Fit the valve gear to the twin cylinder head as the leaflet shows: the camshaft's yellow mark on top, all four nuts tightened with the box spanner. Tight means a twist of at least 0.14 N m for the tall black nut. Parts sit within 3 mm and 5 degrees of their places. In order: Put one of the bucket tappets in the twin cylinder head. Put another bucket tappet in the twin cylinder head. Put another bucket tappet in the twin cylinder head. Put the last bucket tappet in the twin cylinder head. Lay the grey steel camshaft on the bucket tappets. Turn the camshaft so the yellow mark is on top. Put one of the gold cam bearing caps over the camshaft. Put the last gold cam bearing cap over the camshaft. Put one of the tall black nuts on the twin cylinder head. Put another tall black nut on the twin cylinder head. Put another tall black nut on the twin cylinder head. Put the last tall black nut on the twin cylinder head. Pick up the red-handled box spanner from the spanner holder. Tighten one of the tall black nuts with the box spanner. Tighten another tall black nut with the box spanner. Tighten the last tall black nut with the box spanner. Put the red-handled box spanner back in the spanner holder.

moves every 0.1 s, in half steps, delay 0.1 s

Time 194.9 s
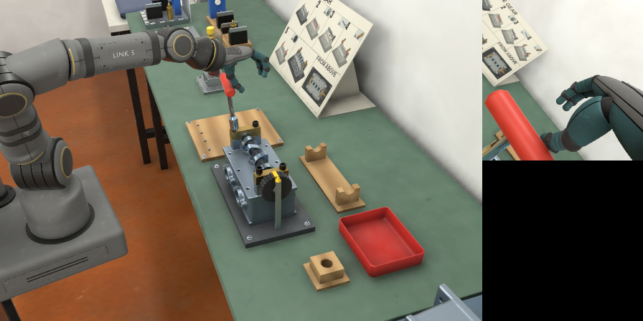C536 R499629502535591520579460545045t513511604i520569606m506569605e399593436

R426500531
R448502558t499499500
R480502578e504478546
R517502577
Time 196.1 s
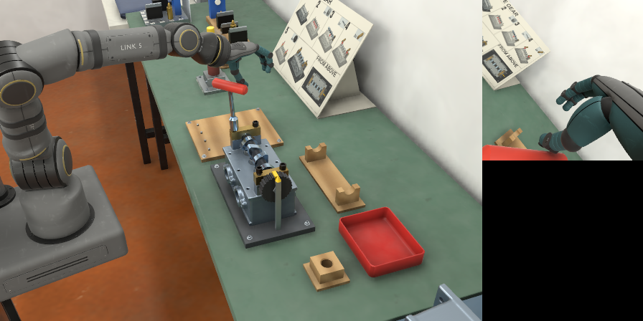C536 R502629506535592520580460546046t513510605i520569606m506569605e402591441

R426500468
R422500506
R433502541
R458502567e486484530
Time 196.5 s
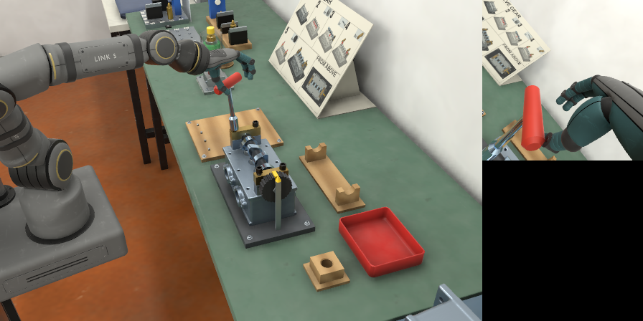C536 R493629501535591520579459545046t513511604i520569606m506569605e393594433

R490502580e514476550
R520500574
R541500557
R548500532
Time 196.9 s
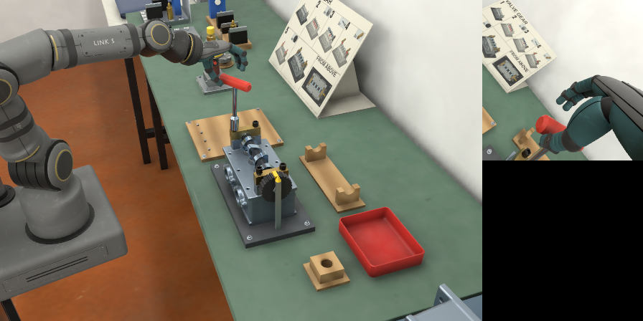C536 R489629514535592520580460546047t512510604i520569606m506569605e392590440

R545500514
R534498503
hold
hold
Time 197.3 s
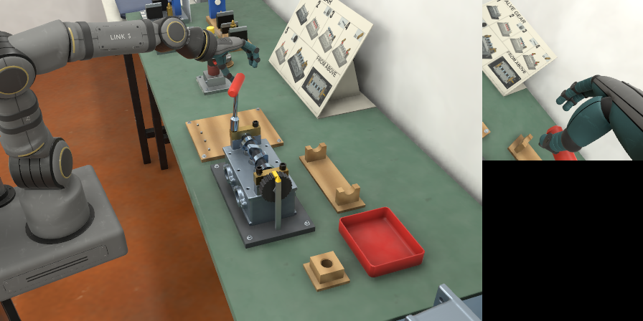C536 R496629517535592520580460546047t513510604i520569606m506569605e398589446

hold
hold
R526502485
R547500467
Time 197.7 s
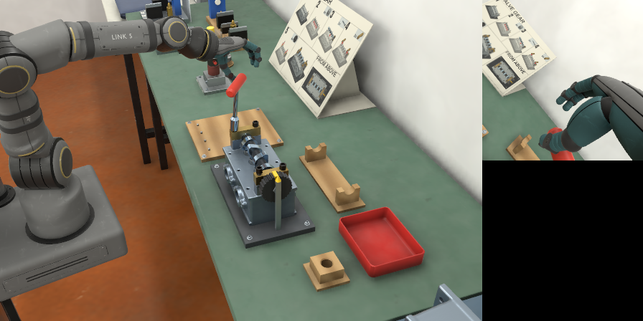C536 R496629516535592520579460546047t513510604i520569606m506569605e398589446

R547502441
R528502426
R491502421
R461500432t499500500
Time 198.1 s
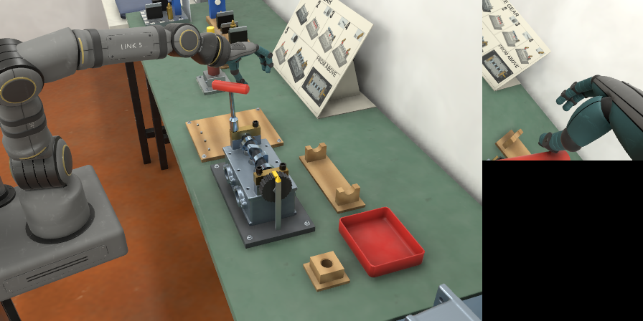C536 R503629507535592520579460546046t514510605i520569606m506569605e402590442

R434500460t499500500
R423500491t499500500
R429500527
R446502557
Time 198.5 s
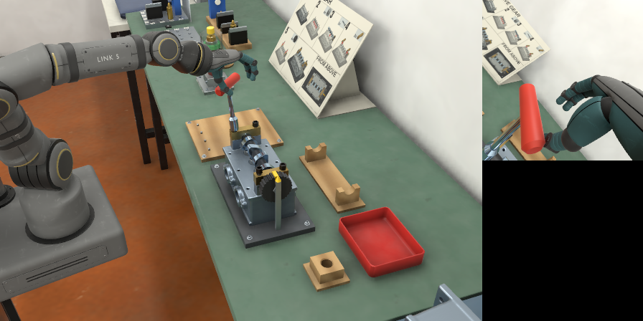C536 R492629501535591520579459545046t512511604i520569606m506569605e394593433

R478502576t500499500e502480542
R507502579e526476557
R533500564e537478558
R546500544
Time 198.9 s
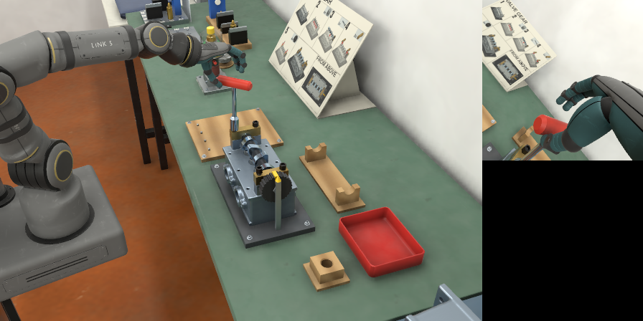C536 R489630513535592520580460546047t512510604i520569606m506569605e391591439

R548498521t501500500
R541498509
R529500501t502505500
R517500499t501509501
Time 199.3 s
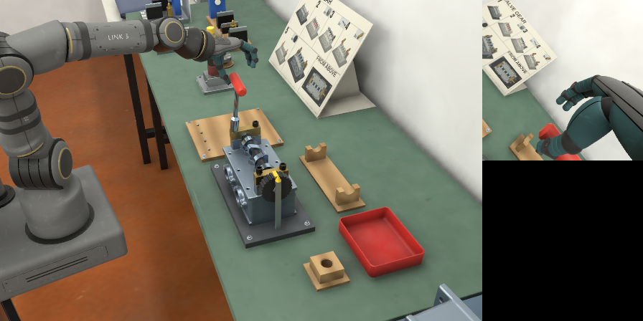C536 R495629516534592520580460546054t512503604i520569606m506569605e397589446

Rt500512501
Rt499514500
Rt499516500
Rt498518500
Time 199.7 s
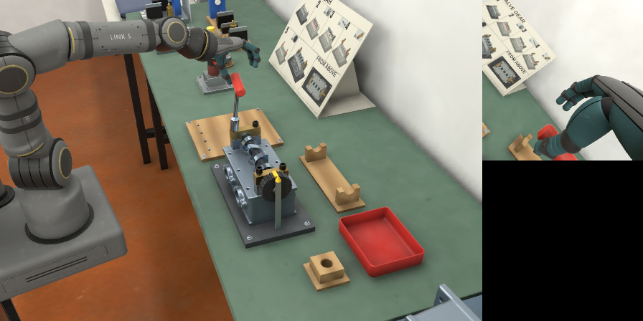C536 R496629516534592520580460545055t514502604i520569606m506569605e398589446

Rt498518499
Rt498520499
Rt498520498
Rt498521498
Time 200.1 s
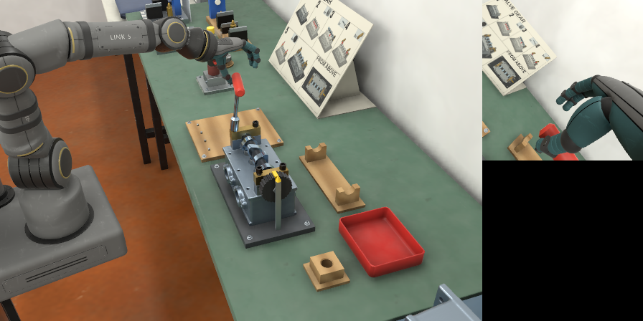C536 R496630516534592520580460545053t514504605i520569606m506569605e398588447

R513500499t498521498
R520498496t498521498
R523498497t498522497
Rt498523497
